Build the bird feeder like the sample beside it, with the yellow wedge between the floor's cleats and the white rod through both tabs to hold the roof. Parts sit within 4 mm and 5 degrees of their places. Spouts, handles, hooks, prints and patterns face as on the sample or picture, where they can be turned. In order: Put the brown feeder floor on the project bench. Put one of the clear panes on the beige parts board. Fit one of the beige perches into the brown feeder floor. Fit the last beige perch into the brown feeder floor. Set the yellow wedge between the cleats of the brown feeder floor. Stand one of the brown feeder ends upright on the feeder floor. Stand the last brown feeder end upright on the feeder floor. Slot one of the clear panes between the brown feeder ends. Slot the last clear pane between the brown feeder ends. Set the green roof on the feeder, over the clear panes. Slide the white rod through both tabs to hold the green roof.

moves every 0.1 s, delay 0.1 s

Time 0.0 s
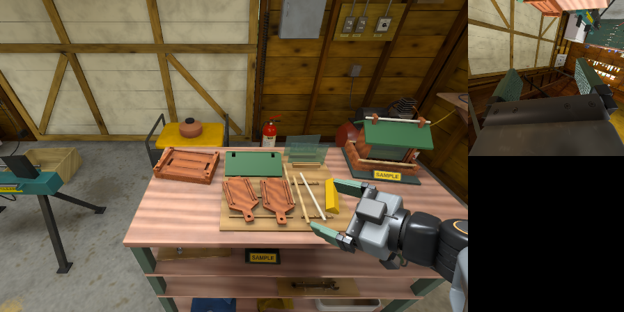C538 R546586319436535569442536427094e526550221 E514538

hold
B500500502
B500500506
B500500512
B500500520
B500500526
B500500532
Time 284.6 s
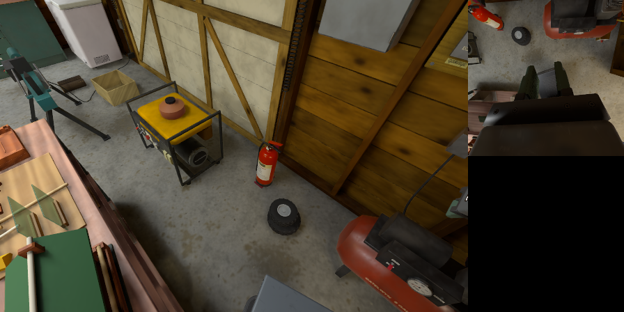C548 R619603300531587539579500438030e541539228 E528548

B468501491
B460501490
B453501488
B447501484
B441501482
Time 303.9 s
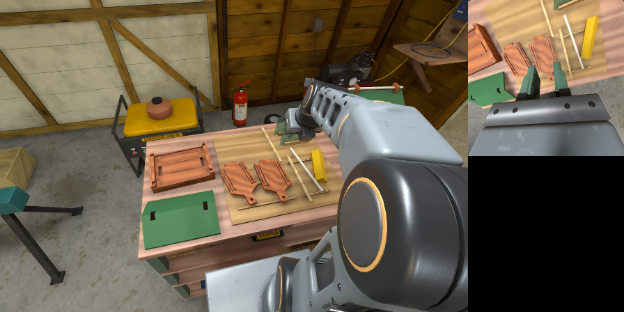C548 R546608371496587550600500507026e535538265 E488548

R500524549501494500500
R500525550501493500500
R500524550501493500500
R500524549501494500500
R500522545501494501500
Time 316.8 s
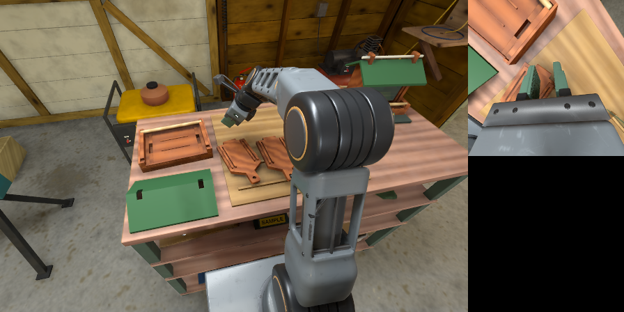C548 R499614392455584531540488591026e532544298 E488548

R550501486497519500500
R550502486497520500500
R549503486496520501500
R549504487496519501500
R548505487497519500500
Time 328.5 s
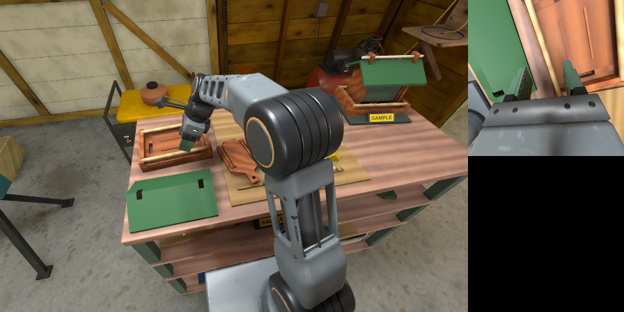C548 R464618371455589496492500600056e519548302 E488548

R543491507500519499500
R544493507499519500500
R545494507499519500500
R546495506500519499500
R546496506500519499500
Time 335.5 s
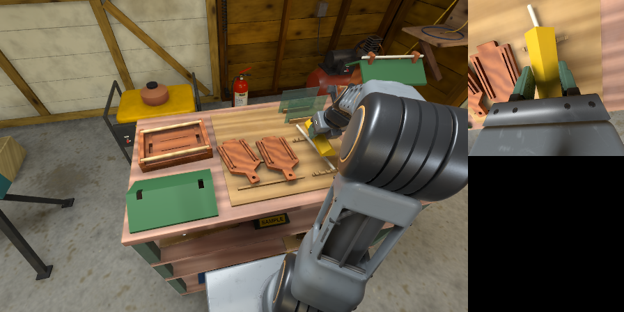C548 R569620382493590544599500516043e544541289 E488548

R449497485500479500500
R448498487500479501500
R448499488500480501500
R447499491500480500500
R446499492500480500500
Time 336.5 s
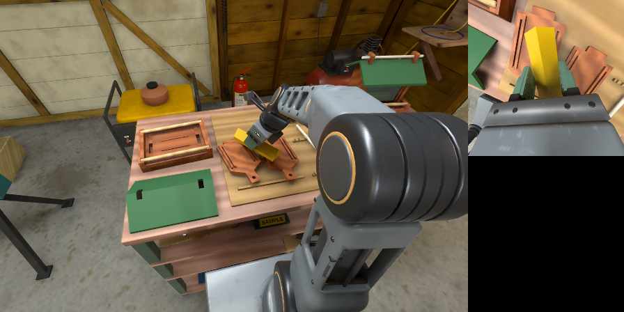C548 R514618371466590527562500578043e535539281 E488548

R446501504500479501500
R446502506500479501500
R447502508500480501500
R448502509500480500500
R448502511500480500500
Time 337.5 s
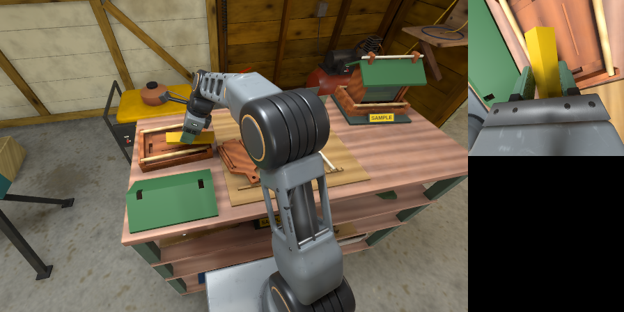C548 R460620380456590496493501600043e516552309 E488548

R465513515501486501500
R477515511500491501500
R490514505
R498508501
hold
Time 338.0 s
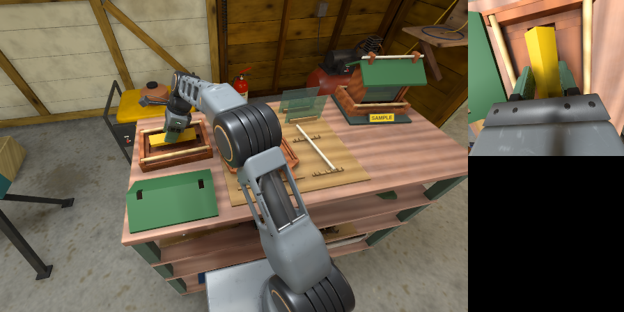C548 R445627386458590487472501596043e507565320 E488548

hold
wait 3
R500501500
R500503500
R501505500500499500500
R501506501
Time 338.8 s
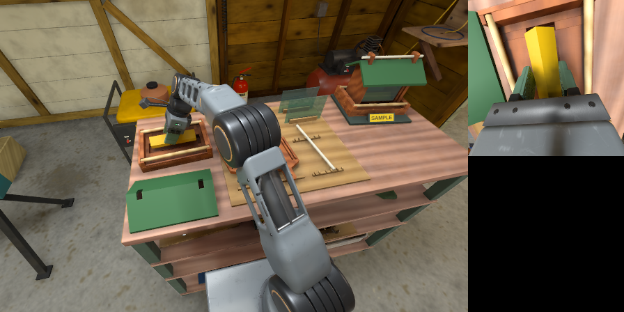C548 R445628386458590487472500596043e506566321 E488548

R500506501
R500506500
R500505499
R500505500
R500503500
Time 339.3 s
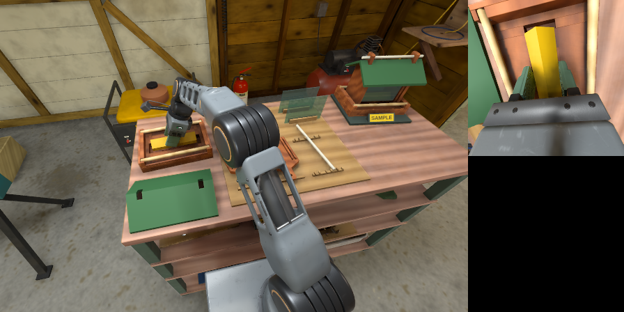C548 R445631386458590487472500596043e506566321 E488548

hold
hold
R500500500500500500510
R500500500500500500509
hold
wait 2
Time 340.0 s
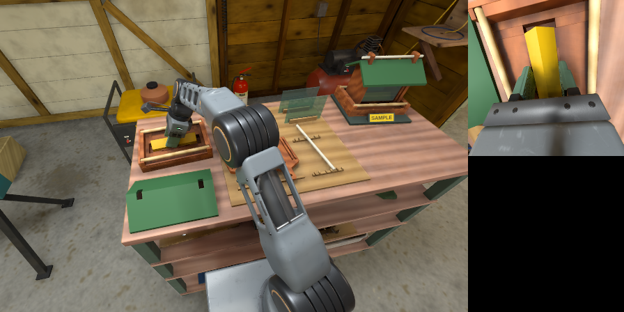C548 R445632386458590487472500596047e506567321 E488548

hold
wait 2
R501494501
R503486501500500500494
R507476499500502500500
R510469497500506499500
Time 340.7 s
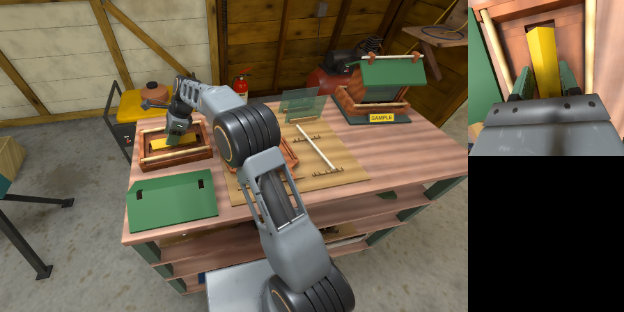C548 R446629386458590487472500596046e507566321 E488548

R517468491499512498500
R522473485498516498500
R527478480498519498500
R529482478499519497500
R531486477499519497500
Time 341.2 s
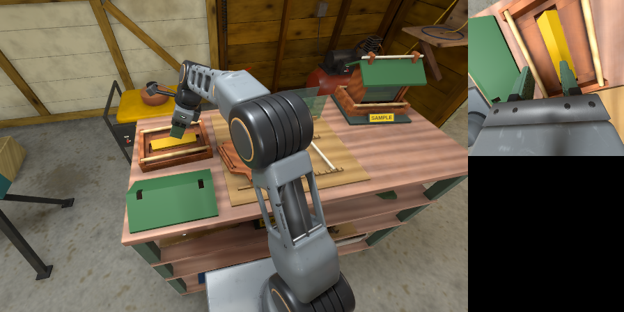C548 R457615379458591497498503600046e514553310 E488548

R532488476498519497500
R533492475498519497500
R534494475498519497500
R535497476498519497500
R536499477498519497500
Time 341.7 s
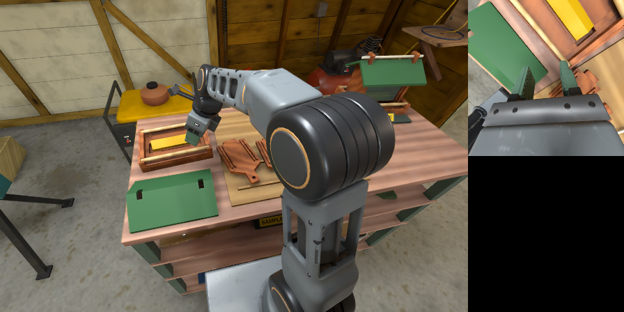C548 R474610366464593508533505594046e525542291 E488548

R537502477498519497500
R537504478499519497500
R537506480499519497500
R536508482498519497500
R536511484498519497500
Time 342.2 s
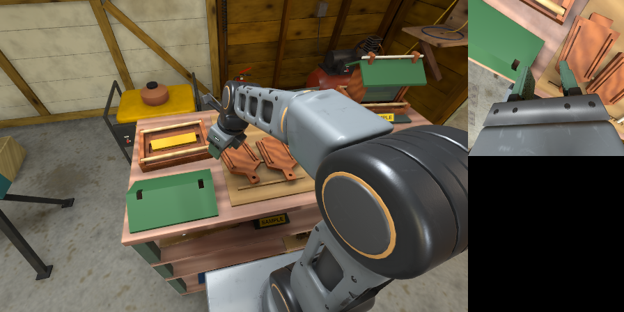C548 R493612355473595517564504577046e534538273 E488548

R535513486498519497500
R534515488498519497500
R533517490498519497500
R529519493499517497500
R524519496499515498500
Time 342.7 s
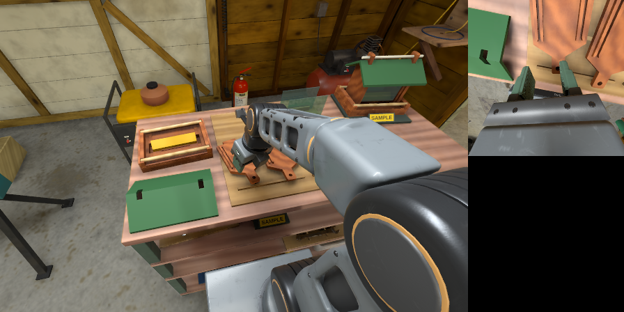C548 R511620348484596522586503550046e537538263 E488548

R515517499499509498500
R507514500499504499500
R502508500
hold
hold
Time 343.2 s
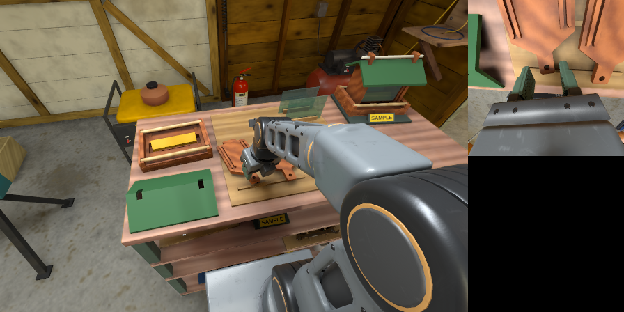C548 R517627348488597522592502540046e536538264 E488548

R500500500
R500501500
R499506501
R498511501
R498515502
R499517502
R499515502
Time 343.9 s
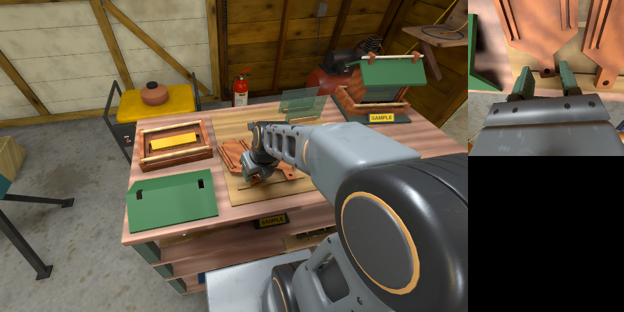C548 R516631348488597522592502540046e536538267 E488548

R499512501501501500500
R500507500
R500502500500500500500
hold
R500500500500500500460
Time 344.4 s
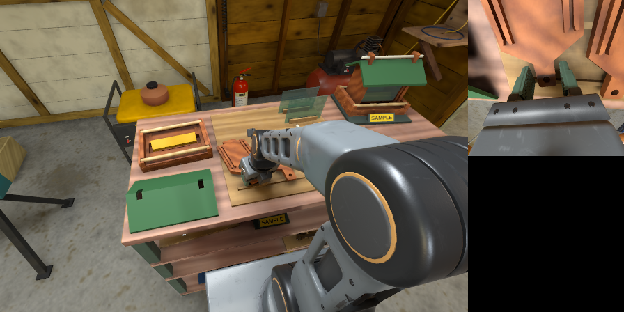C548 R516636349488597523592502540046e535538271 E488548

R500500500500500500460
R500500500500500500460
hold
R500500500500500500460
hold
hold
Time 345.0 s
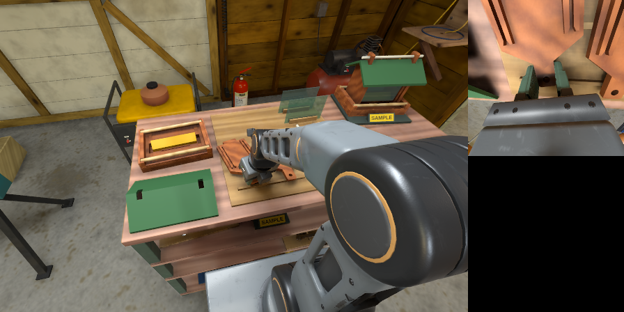C548 R516636349488597523592502540030e535538271 E488548

hold
R500499500
R500496500
R500491500
R500485500
R500481500
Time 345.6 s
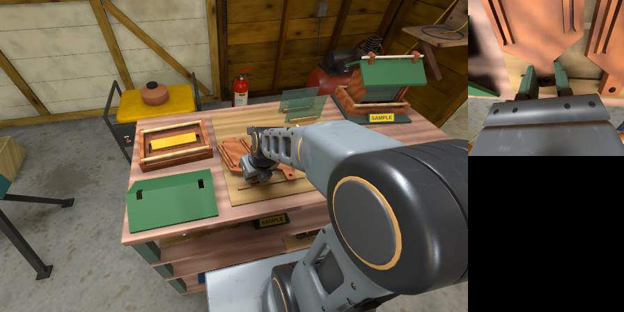C548 R516634348488597522592502540029e535538269 E488548

R500482500
R500487500
R500494500
hold
hold
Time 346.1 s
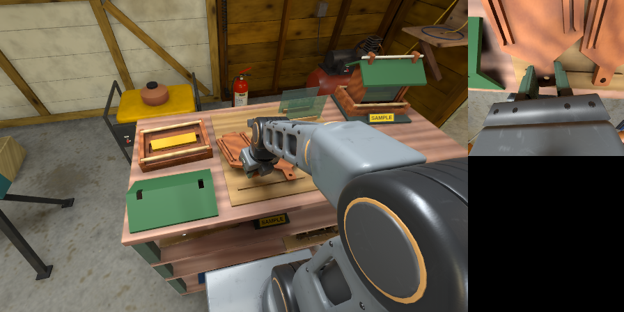C548 R516627348489597522592502540029e536538265 E488548

R500494500
R498487500499501501500
R492479501495505502500
R486475503491508504500
R480474506489510505500
R476475508488511506500
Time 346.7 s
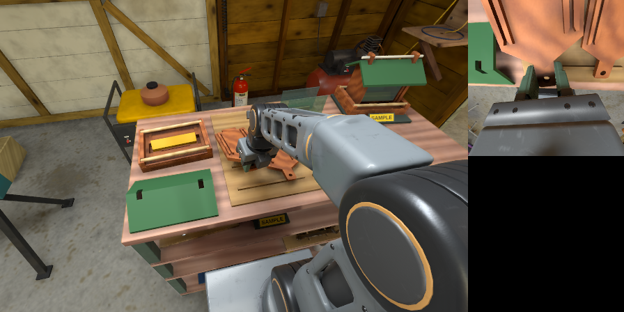C548 R513619349487598517594507533029e536538265 E488548

R473476509487511507500
R471477511487512507500
R470477512487512507500
R469478512487512507500
R469478512487512507500
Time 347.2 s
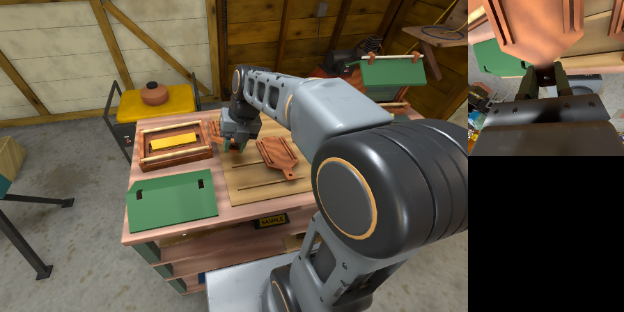C548 R499607354478597497597522509029e533539277 E488548

R468479513487512506500
R468479513487512506500
R468479513487512507500
R468479512487512507500
R468480512487512507500
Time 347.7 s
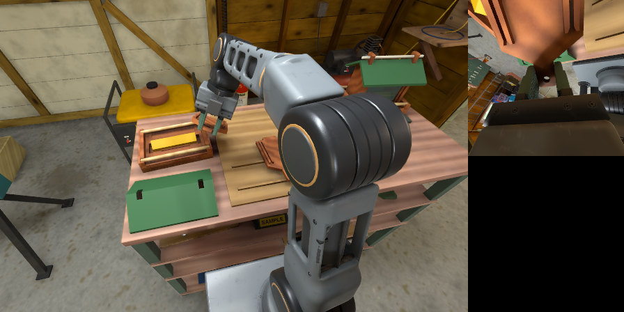C548 R482595360465591480593532481029e528542291 E488548

R468480513487512507500
R469480513487512507500
R469481512487512506500
R469482511487512506500
R469482511487512507500
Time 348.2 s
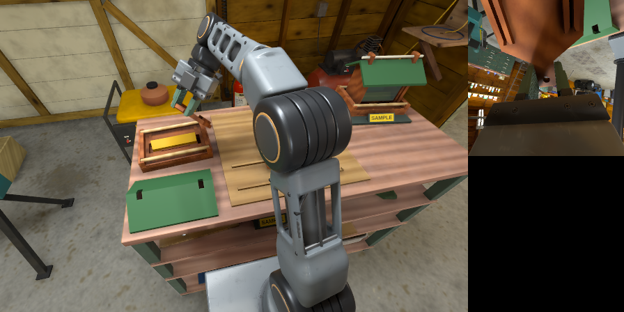C548 R465584367449580468582534454029e522548304 E488548

R470482511487512507500
R470483510487512507500
R470485509487512507500
R471486509487512507500
R473488509487512506500
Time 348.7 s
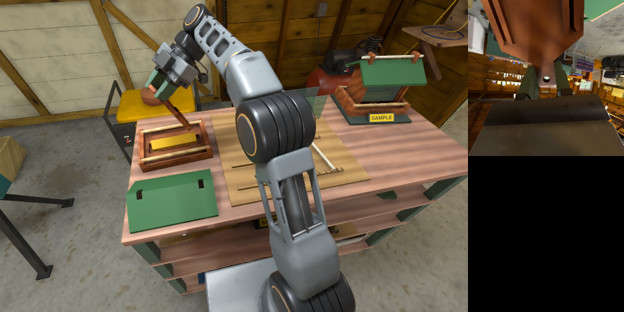C548 R449575372433565463566528430029e516556314 E488548

R473490508487512506500
R473492508486512507500
R475496507487512507500
R477500507487512506500
R480507507487512506500
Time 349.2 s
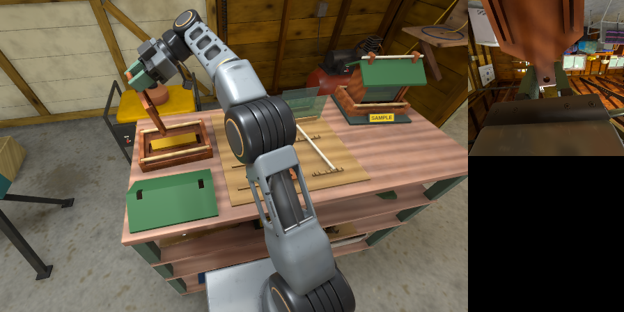C548 R435571376419547465546515412029e512561319 E488548

R483514508488511506500
R488523507491509504500
R493529505494506502500
R497526503
R500518501
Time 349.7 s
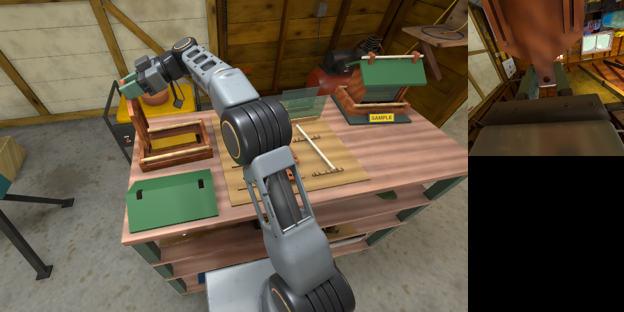C548 R427580380410534473529500404029e510562319 E488548

R501508500
R501502500
R500500500
hold
hold
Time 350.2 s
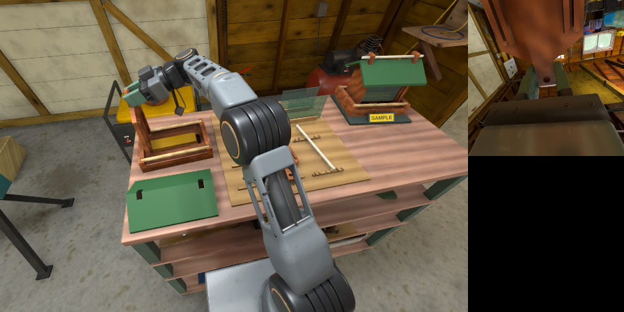C548 R427585380410534473529500404029e510562319 E488548

R501502500
R502504500
R502505501499500501500
R502505501
R501506500500500500500
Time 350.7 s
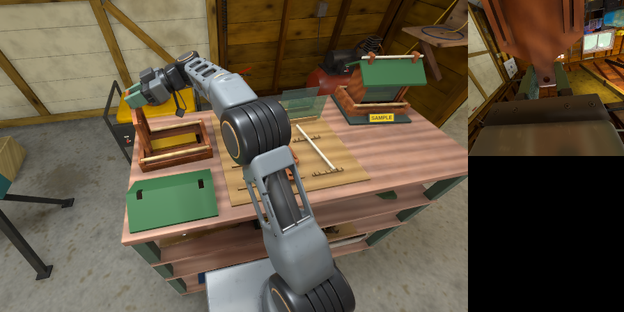C548 R427586380410533472529500404029e510562319 E488548

R501506499
R500505499
R500506500
R500507501
R500508501
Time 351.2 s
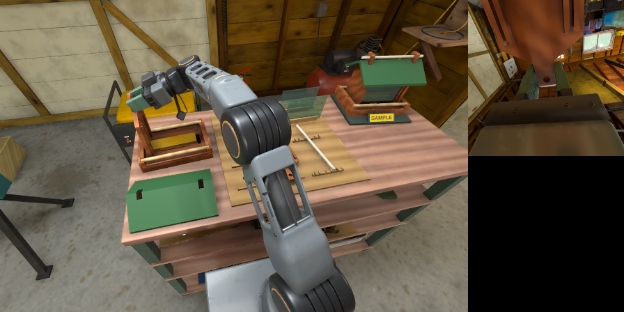C548 R427589380410533473529500404029e510563319 E488548

R499509501
R499510500
R499511500
R499511500
R499511501
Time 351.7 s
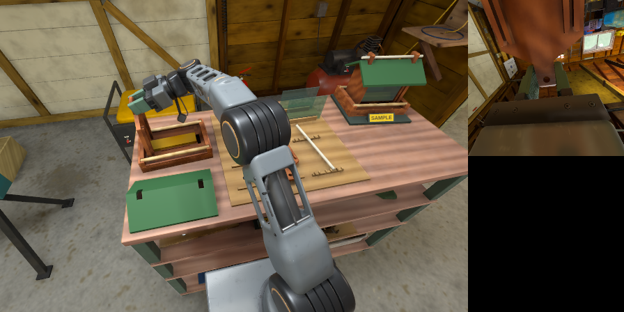C548 R427591380409532473529500404029e510563320 E488548

R499512501
R499514500
R498516500
hold
hold
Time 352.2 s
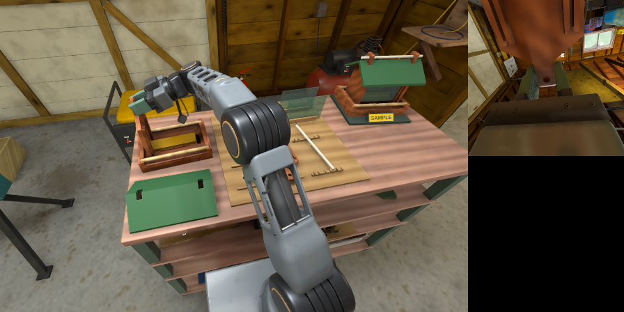C548 R427592381409531473529500404029e510563320 E488548

R497512500
R497508500
R498503500
R499500500
R499499500
hold
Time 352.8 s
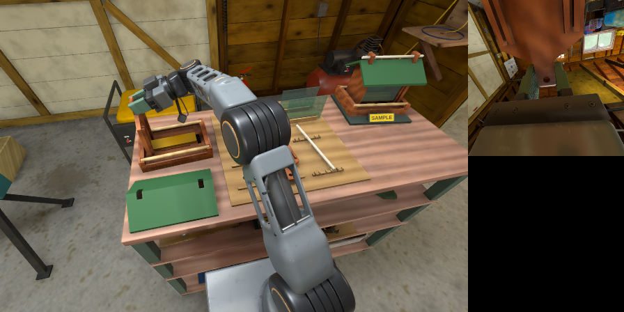C548 R428592381409532473529500404029e510563320 E488548

hold
hold
R500499500500500500510
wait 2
R500499500
hold
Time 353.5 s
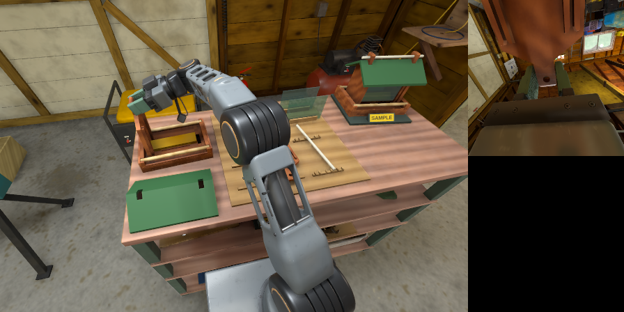C548 R427591381410533473529500404036e510563320 E488548

hold
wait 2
R505497501
R511492503500500500506
R522488504502499499500
R530487503505497497500
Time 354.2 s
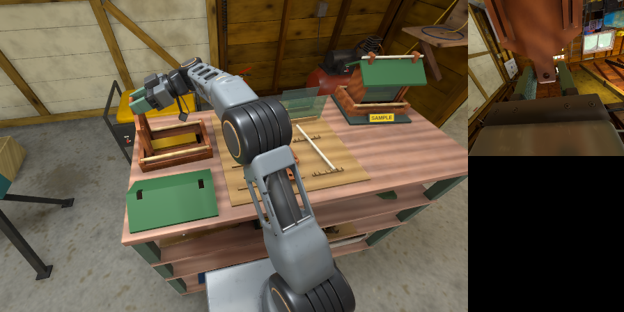C548 R429590381410533473529500404039e511562320 E488548

R536491499509493495500
R538497494512490493500
R538501491513489492500
R539503490514489491500
R540505489514488491500
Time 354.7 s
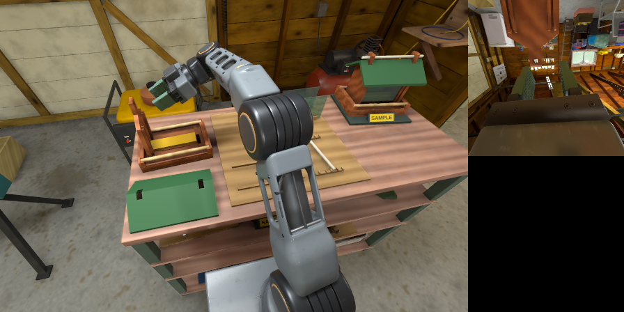C548 R447587380417546469541512409045e518557317 E488548

R540506488514488491500
R540507487514488491500
R540508487515488491500
R541509487515488491500
R540510487514489492500
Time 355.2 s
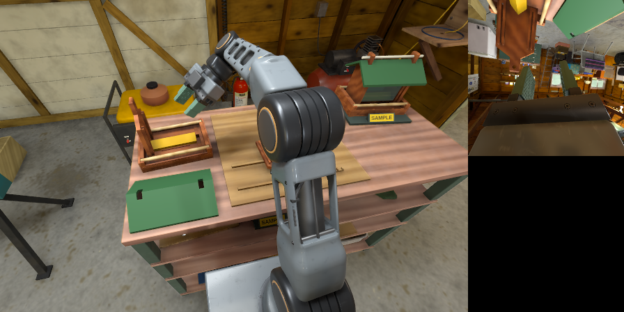C548 R468590374432566468561526425045e525550309 E488548

R540510487514489491500
R541511487514488491500
R540511487514488491500
R539512486514489491500
R539513486515489491500
